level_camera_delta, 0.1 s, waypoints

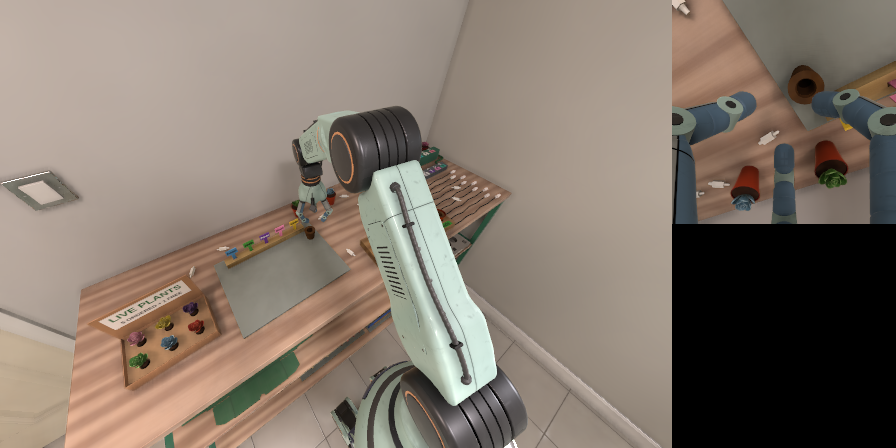R -76 560 578, 1 100 0, -91 1 41, 49, tips 0 -33 146, 28 16 146, -28 17 147. Base. Head -33 46. Camera 1534, 0 72 69, 100 0 0

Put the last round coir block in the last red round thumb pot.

R476513500500502501499t500500500i500499500m500499500 B500500500 E504500
